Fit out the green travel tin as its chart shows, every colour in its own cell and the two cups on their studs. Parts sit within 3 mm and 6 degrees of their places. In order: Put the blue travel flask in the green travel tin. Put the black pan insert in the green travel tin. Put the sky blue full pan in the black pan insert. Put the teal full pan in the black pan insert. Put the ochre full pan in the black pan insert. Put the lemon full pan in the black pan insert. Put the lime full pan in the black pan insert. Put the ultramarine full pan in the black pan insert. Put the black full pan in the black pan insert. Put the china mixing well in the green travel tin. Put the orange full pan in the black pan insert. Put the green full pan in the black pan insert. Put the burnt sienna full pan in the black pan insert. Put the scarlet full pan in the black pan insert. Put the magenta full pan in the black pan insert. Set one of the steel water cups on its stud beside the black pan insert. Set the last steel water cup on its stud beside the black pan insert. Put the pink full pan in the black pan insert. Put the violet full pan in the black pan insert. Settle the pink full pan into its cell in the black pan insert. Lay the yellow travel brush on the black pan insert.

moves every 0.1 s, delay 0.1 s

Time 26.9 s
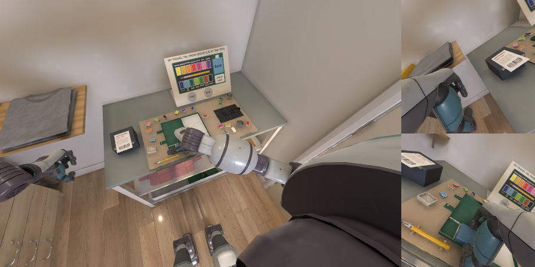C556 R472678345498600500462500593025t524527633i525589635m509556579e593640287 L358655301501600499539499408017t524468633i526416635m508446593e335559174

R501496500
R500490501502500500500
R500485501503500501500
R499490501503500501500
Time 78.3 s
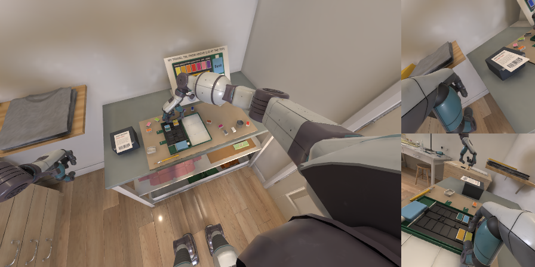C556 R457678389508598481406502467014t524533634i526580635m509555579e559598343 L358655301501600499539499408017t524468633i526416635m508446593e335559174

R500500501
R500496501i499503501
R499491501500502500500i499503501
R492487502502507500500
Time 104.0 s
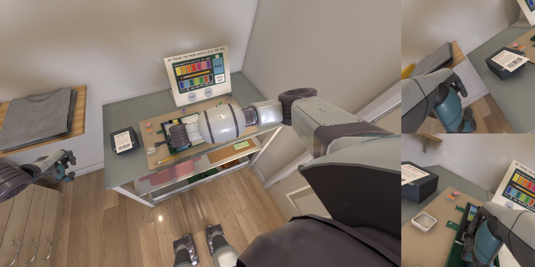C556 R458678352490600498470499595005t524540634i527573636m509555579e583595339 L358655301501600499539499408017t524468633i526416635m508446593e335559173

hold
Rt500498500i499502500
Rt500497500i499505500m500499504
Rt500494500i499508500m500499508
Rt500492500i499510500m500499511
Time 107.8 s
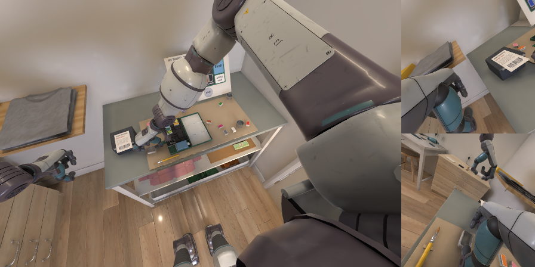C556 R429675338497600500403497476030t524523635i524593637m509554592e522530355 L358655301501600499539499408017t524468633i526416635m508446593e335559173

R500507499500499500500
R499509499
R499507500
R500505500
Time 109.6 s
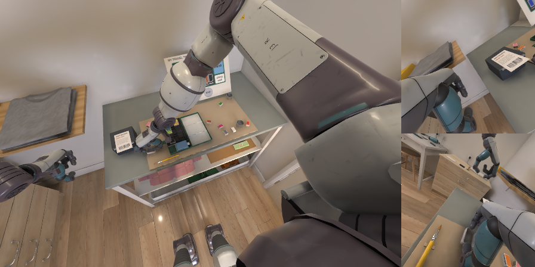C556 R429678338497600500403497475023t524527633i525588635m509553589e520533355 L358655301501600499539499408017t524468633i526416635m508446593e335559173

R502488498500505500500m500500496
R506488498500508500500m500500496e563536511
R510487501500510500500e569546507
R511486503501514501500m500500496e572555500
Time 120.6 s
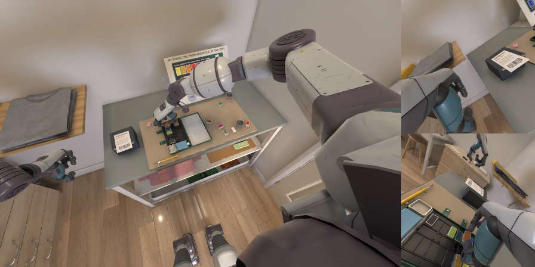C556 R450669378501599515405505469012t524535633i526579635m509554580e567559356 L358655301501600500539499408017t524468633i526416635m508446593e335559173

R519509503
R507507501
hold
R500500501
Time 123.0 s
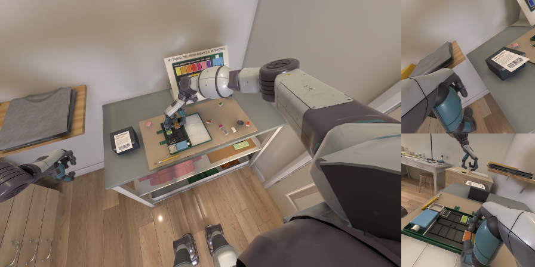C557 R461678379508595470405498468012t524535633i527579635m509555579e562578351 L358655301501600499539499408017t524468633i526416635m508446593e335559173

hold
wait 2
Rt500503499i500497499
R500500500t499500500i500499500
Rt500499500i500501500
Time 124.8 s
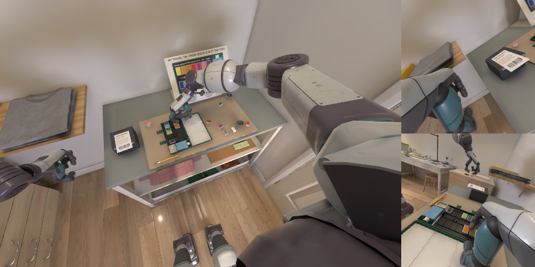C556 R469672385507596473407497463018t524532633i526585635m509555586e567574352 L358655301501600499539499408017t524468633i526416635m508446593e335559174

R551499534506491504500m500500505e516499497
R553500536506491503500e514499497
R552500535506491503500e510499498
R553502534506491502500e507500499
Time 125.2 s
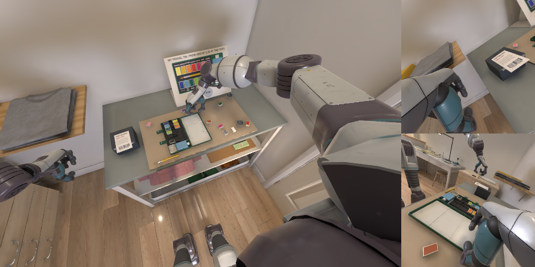C556 R490671399504598482413495452018t524532633i526585635m509555592e575573351 L358655301501600499539499408017t524468633i526416635m508446593e335559173

R553500535507490502500e504498499
R553500535507490502500e500499500
R552502534507491502500e497501501
R548504532507492501500e492503501
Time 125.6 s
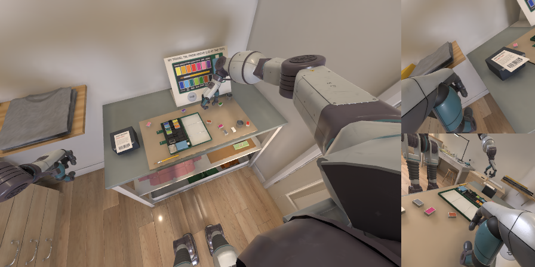C556 R515672416501600493421497439018t524532633i526585635m509555593e577573350 L358655301501600499539499408017t524468633i526416635m508446593e335559173

R542506529506493501500e486505502
R528509520504495500500e483507502
R514512510503497499500e485509501
R504508504e490505500
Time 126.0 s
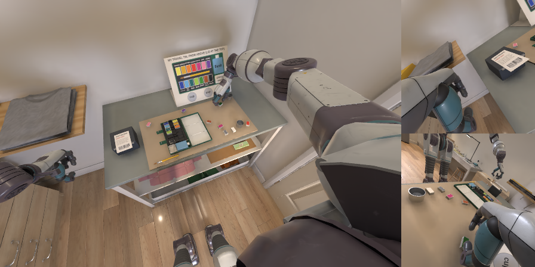C556 R530675425499600500427499432018t524532633i526585635m509555593e573575350 L358655300501600499539499408017t524468633i526416635m508446593e335559173

R501503502e495501500 Le499497501
Re498501501
hold
hold
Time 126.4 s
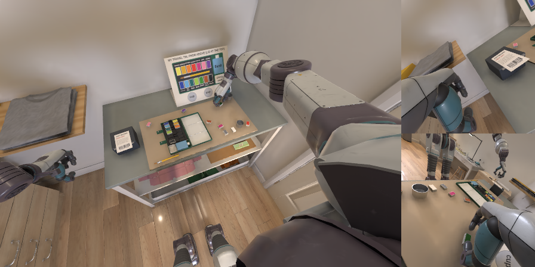C556 R531676426500600501427501431018t524532633i526585635m509555593e570577351 L358656301501600499539499408017t524468633i526416635m508446593e335559174

hold
R499504500
R499506500
R499508500500499500500
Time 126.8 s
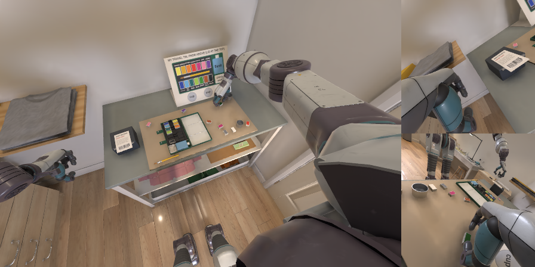C556 R531677427500600501427501431018t524532633i526585635m509555593e569577351 L358655301501600499539499408017t524468633i526416635m508446593e335558174

R500507500
hold
hold
hold
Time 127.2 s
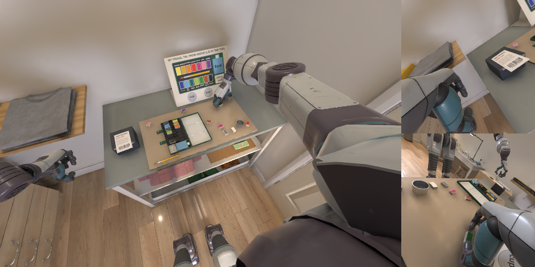C557 R531679426500600501428501431018t524532633i526585635m509555593e567579350 L358655301501600499539499408017t524468633i526416635m508446593e335558174

R500500500
Rt500502500i500498500
Rt500505500i500495500
hold
Ri501495500
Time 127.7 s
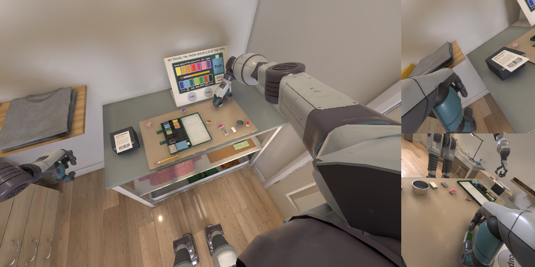C556 R531679427500600501428501431015t524533633i526583635m509555593e567579350 L358655301501600499539499408017t524468633i526416635m508446593e335558174

Rt500497500i500498500
Rt500499499i500498499
Rt501502498i501497498m500500497
Ri501496499m500499496
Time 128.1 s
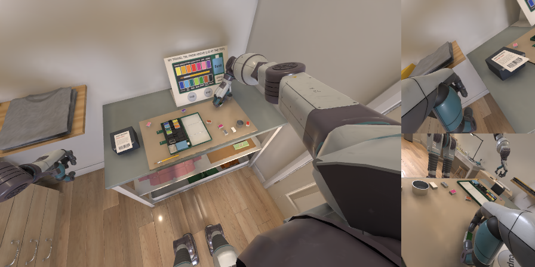C556 R531679427500600501428501431013t524534634i526579636m509555593e567579350 L358655301501600499539499408017t524468633i526416635m508446593e335558174

Rt501504499i501496499
R500495500t500504499i501495499m500500496
R499490499t500506498i501494498m500500496
R494482496500501500500m500500496
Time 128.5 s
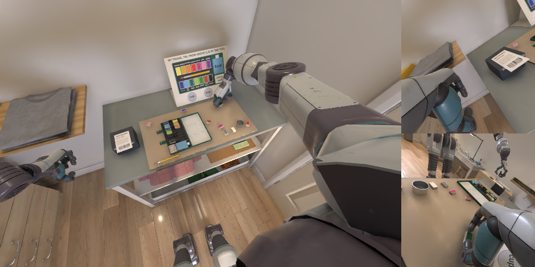C556 R531679426500600501428501431012t525534633i527579635m509554588e567579350 L358656301501600499539499408017t524468633i526416635m508446593e335558174

R487479489500502501500m500500496
R476482479500504502500e540482496
R466487470501505503500i500493497m500500496e539485494
R458493464501506504500e534491492
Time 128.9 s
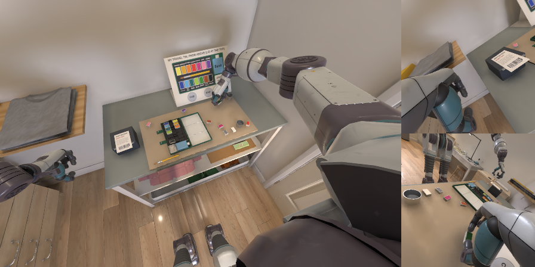C556 R525671422500600502426501433012t524535634i527579636m509554583e580572350 L358655301501600499539499408017t524468633i526416635m508446593e335558174

R456496462501507504500m500501497e527496491
R455501460500507504500e520500493
R454501460501507505500e515501494
R454501460501507505500e511502495
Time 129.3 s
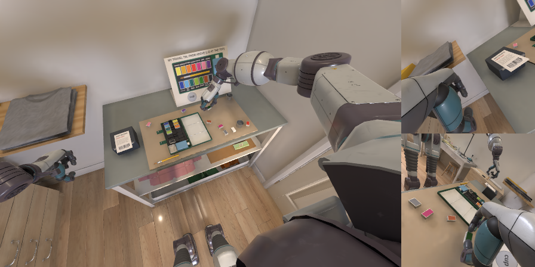C556 R507669407496600504420499440012t524535634i526579636m509555580e591569347 L358655301501600499539499408017t524468633i526416635m508446593e335558174

R454499461501507505500e507501496
R454501460500506505500e502503498
R454501460500506505500e499503500
R454501461500507505500e496502501
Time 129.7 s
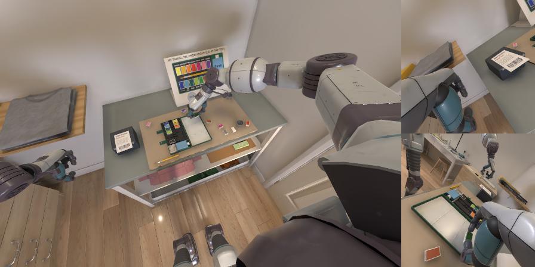C556 R488669391491599506414496448012t524535634i526579636m509555580e594569346 L358656301501600499539499408017t524468633i526416635m508446593e335559174

R453501461501507505500e493502503
R453501461501507505500e489501505
R455501461500506504500e485500506
R459502465500506504500e482498507
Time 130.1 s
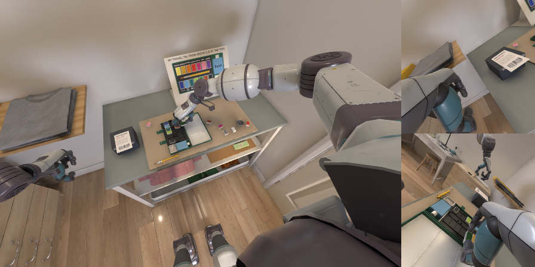C556 R468670375486599508410491457012t524535634i526579636m509555580e591569347 L358655301501600499539499408017t524468633i526416635m508446593e335558174

R464505470501505504500e481498506
R476510479501503503500e485502504
R486509489500502502500
R495507495
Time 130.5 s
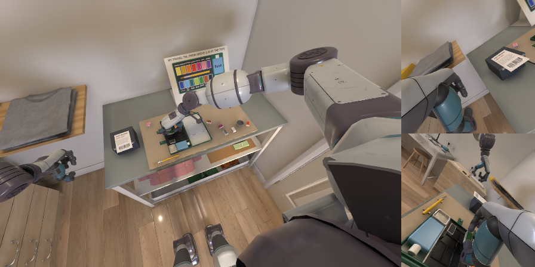C556 R454671363483598510408487463012t524535634i526579636m509555580e583568350 L358656301501600499539499408017t524468633i526416635m508446593e335558174

hold
hold
hold
hold
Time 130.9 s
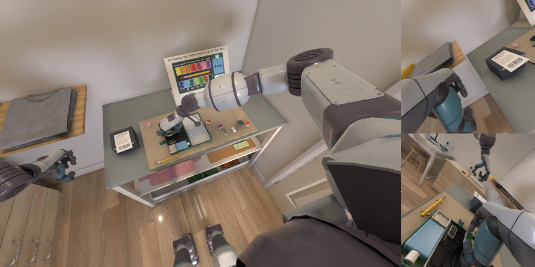C557 R452673362482598510408486464012t524535634i526579636m509555580e582569350 L358655301501600499539499408017t524468633i526416635m508446593e335558174

hold
R499504502497500499500
R498508502495500498500
R498509501496500498500
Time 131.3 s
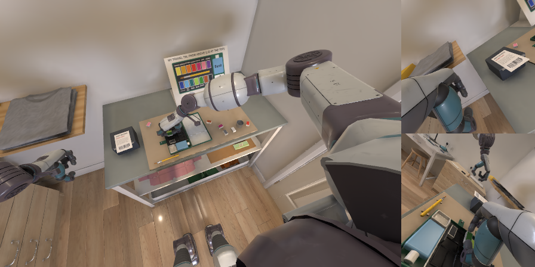C556 R452673362482598509408486464012t524535634i526579636m509555580e581570350 L358655301501600499539499408017t524468633i526416635m508446593e335558174

R499506500
R501503499
R503502498499500499500
R501502500497501494500
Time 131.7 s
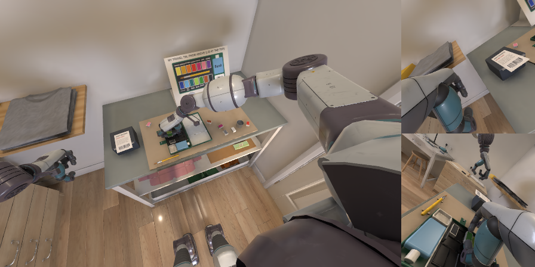C556 R452676362484599505407487465012t524535634i526579636m509555580e580573350 L358655301501600499539499408017t524468633i526416635m508446593e335558174

R498503502494501489500
R496503502493501487500
R497504502494501489500e474488509
R498503502497500493500e483492506
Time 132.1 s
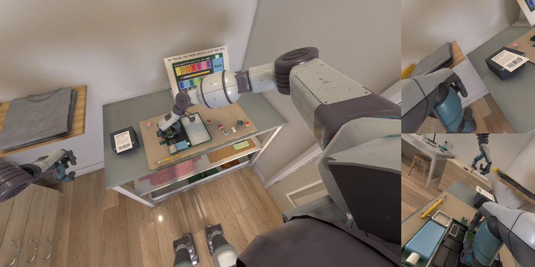C556 R452677362498600497406497467012t524535633i526579636m509555580e573570352 L358656301501600499539499408017t524468633i526416635m508446593e335559174

hold
hold
hold
R500501500t499504499i501495498m500501499
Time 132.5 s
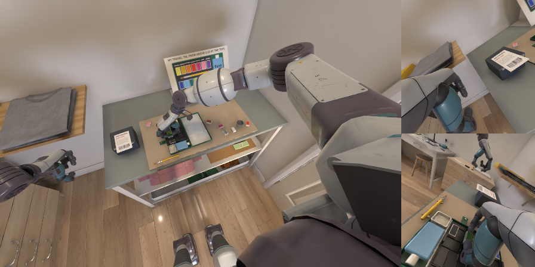C556 R452677362502600495406501467012t525535633i526579636m509555580e568567354 L358655301501600499539499408017t524468633i526416635m508446593e335558174

R500500500t500501499i501498499m500500499
Rt500499500i500501500m500499500
Rm500499501
Rt500498500i499502500
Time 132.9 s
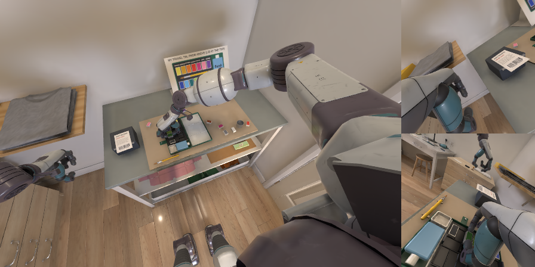C556 R452677362502600496406501467013t525534633i526579636m509555579e569567354 L358655301501600499539499408017t524468633i526416635m508446593e335558174

Rt500498500
Rt500496500i499503500
Ri500503500
R500496500
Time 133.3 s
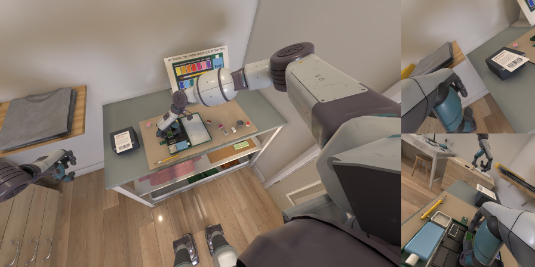C556 R452677362502600496406501467017t525531633i526582636m509555580e569567354 L358655301501600499539499408017t524468633i526416635m508446593e335558174

R502491501500501500500i500501500
R509487505500503500500t500501500i500502500m500500504
R519487509500506500500t500502500m500500507
R531491514501510501500i500501499m500500507e531484496
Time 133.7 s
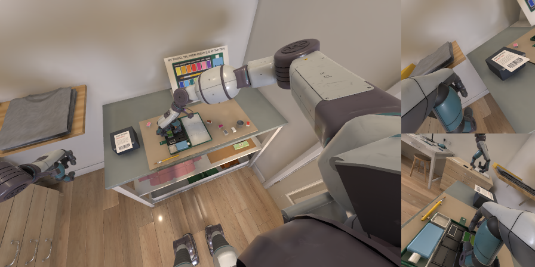C556 R454674363502600496405501468019t524530633i526584636m509555580e571565354 L358655301501600499539499408017t524468633i526416635m508446593e335558174

R540494519501514501500m500500508e538482493
R548497523501516501500m500500506e543484490
R553499524502517501500m500500505e546486487
R555501525502518501500e545486485
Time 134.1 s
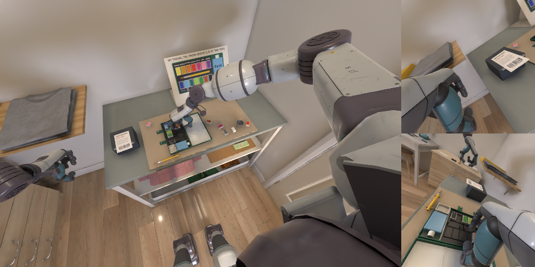C556 R469671371500600497401500486018t524532633i526585635m509554590e586558351 L358655301501600499539499408017t524468633i526416635m508446593e335558174

R554500526502519502500e542486484
R554500526502518502500e539487483
R554503525501518501500e535488483
R548504524501516501500e532496483
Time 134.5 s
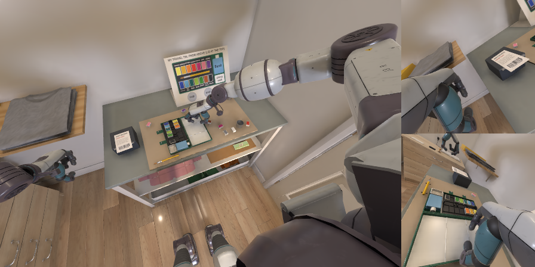C556 R495671383497600500401497516018t524532633i526585635m509555593e604553345 L358655301501600499539499408017t524468633i526416635m508446593e335558174

R541507520501514501500e527504483
R528512512501509500500e516507489
R513509508502505500500e506504495
R504509502e500503500
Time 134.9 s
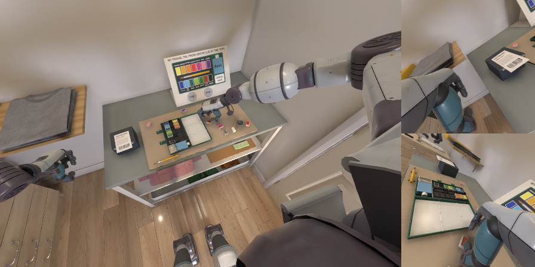C556 R509674390496600502406495533018t524532633i526585635m509555593e615553338 L358655301501600500538499408017t524468633i526416635m508446593e335558174

Re499501501
hold
hold
R501501499
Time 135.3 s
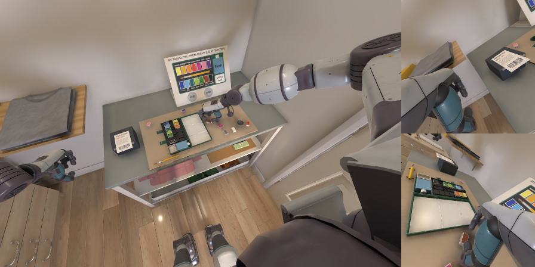C557 R510675390496600503406495533018t524532633i526585635m509555593e615554338 L358655301501600499539499408017t524468633i526416635m508446593e335558174

hold
hold
R500503500
R500507500
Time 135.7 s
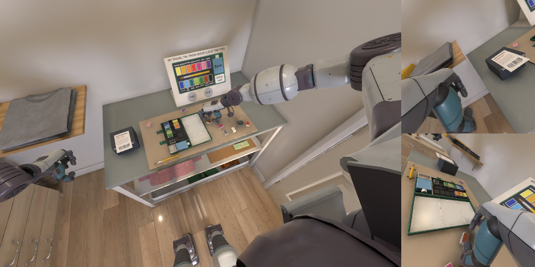C556 R510676390496600503406495533018t524532633i526585635m509555593e615554338 L358655301501600499539499408017t524468633i526416635m508446593e335558174

R501509500
R500507500
R500504500
hold
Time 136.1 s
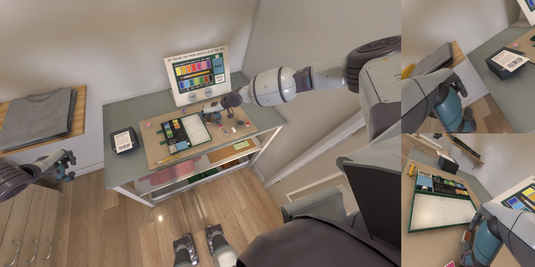C556 R510679390496600503406495533018t524532633i526585635m509555593e614556338 L358655301501600499539499408017t524468633i526416635m508446593e335558174

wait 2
Rt500503500i500497500
Rt499505500i500495500
Rt500504500
Rt500503500i501495500
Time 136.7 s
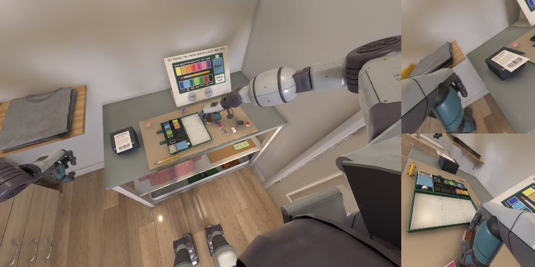C556 R510679390496600503406495533013t524535633i526581635m509555593e614556338 L358655301501600499539499408017t524468633i526416635m508446593e335558174

Rt500497500i500500501
Rt500499499i500498499m500500499
Rt500502498i500497498m500500496
Ri501496498
Rm500500496
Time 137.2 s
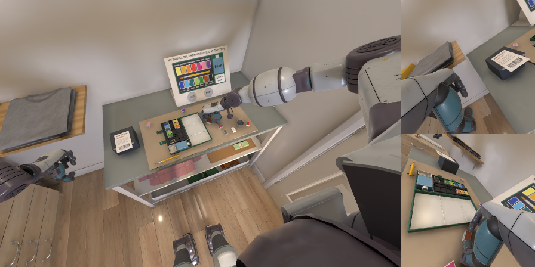C556 R510679390496600503406495533013t524534633i526580635m509555590e614556338 L358655301501600499539499408017t524468633i526416635m508446593e335558174

Rt501503499i501496499m500500496
R500498500t501504499i501495498m500500496
R500493500i500494498m500500496e501494500
R496486498499499500500t500505499m500500496e501490501
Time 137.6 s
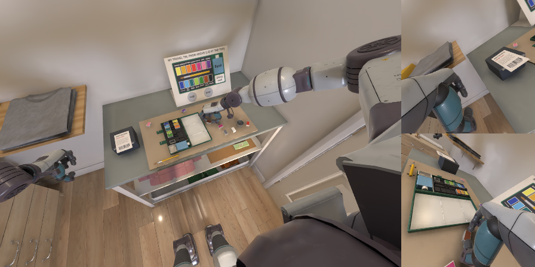C556 R510678390496600503406495533012t525535633i526580635m509555585e614556338 L358655301501600499539499408017t524468633i526416635m508446593e335558174

R489479494499497500500
R478479487499492498500t500506498i501494498m500500496
R465483481498487497500
R454489476497484496500e469499518
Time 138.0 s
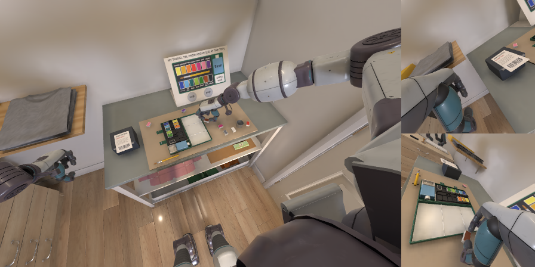C556 R504670386497600502403497526012t524535634i526579635m509555581e614552339 L358655301501600499539499408017t524468633i526416635m508446593e335558174

R449496472496482495500m500501498e460502522
R446497472496481496500e456505522
R446501470495481496500e453511520
R446500470495482496500e450512518
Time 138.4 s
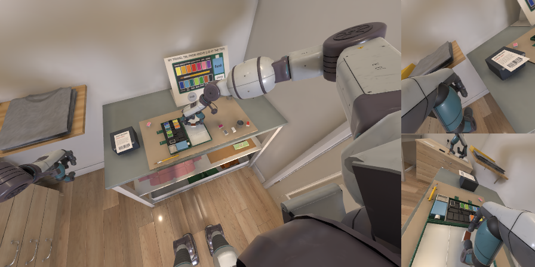C556 R483669374504600496400504500013t524535634i526579635m509556579e599553347 L358656300501600499539499408017t524468633i526416635m508446593e335558174

R446499471495482496500e448512516
R450503471495482497500e448515513
R455506475495484498500e451516509
R465507482496488498500
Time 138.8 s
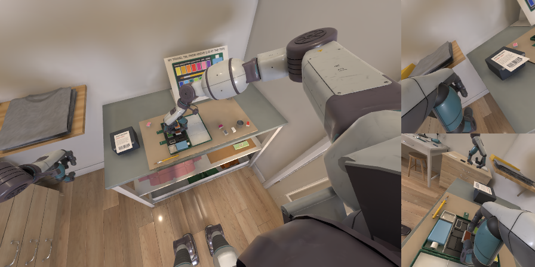C556 R464669363510599492403508477013t524535634i526579635m509556578e577558354 L358655300501600499539499408017t524468633i526416635m508446593e335558174

R480510489498493499500
R492510494499497500500
R498505499
hold
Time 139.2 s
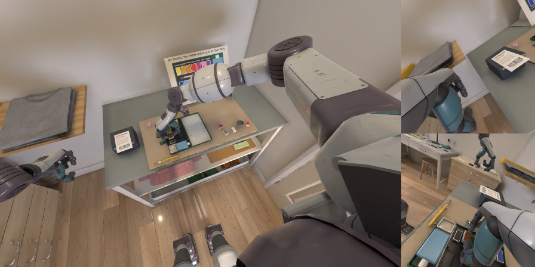C556 R454673358514599490407509465013t524535634i526579635m509556578e566563355 L358655301501600499539499408017t524468633i526416635m508446593e335558174

hold
hold
R500505501495501497500
R500508501491501495500
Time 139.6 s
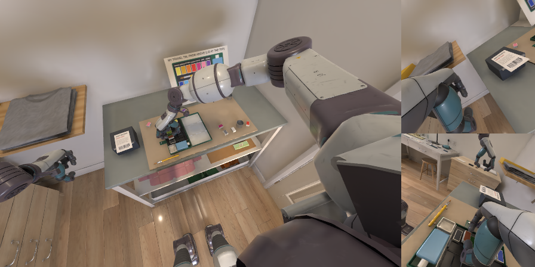C556 R454674358514598489407509465013t524535634i526579635m509556578e565564355 L358655301501600499539499408017t524468633i526416635m508446593e335558174

R500509501493500496500
R499506501
R498503501
R498502500501501500500
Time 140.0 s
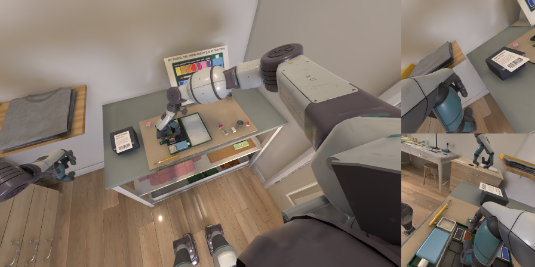C557 R454677358518597481407510464013t524535634i526579635m509556578e562568354 L358655301501600499539499408017t524468633i526416635m508446593e335558174

R500501500504501505500
R502502499506501511500e524504496
R504503498506501513500
R504502498506500511500
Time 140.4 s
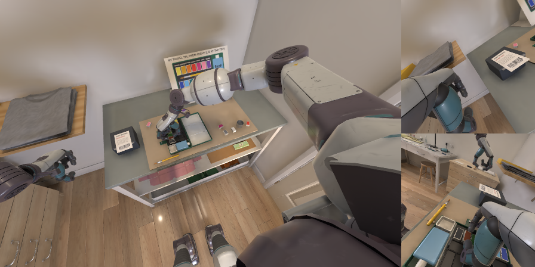C556 R454677358508599487406503466013t524535633i526579635m509556578e566569354 L358655301501600499539499408017t524468633i526416635m508446593e335558174

R503503499503500507500
R501503500501500503500
hold
hold
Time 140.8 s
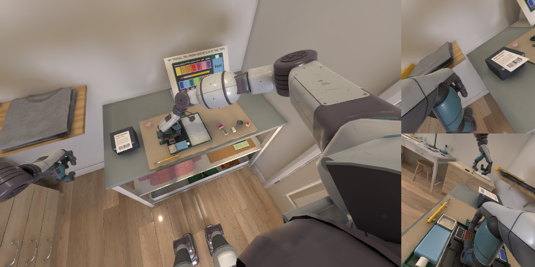C556 R454677358500600491406497466012t524535633i526580636m509556578e572571352 L358655301501600499539499408017t524468633i526416635m508446593e335558174

R500498499
R500493499499500499500
R499489500496500493500
R498489502493499488500e474484509
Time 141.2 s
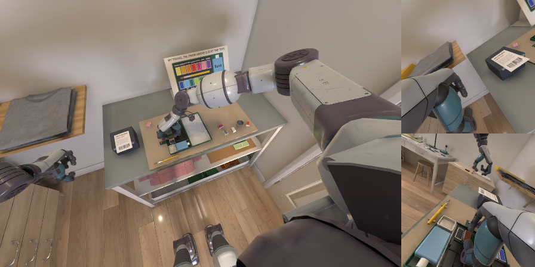C557 R454676358502599490406498466012t524535633i526579636m509556578e573570352 L358655301501600499539499408017t524468633i526416635m508446593e335558174

R497494502493499487500
R498500501495499490500
R499501500497500494500
hold
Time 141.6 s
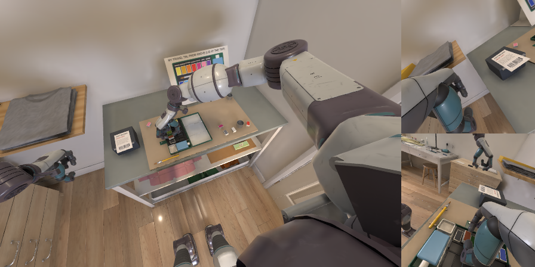C556 R455674358516597482407509465012t524535633i526579636m509556578e564566355 L358655301501600499539499408017t524468633i526416635m508446593e335558174

hold
hold
hold
hold
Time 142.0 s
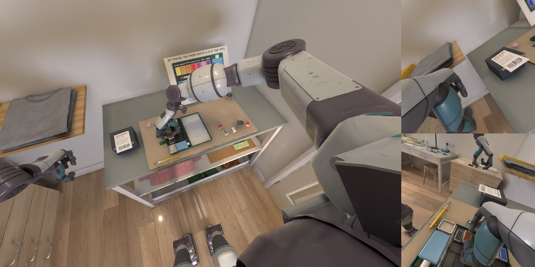C556 R454674358518597481407511465012t524535633i526579636m509556578e562565355 L358655301501600499539499408017t524468633i526416635m508446593e335558174

hold
R500504501499500500500
R500507501497500500500
R500508500
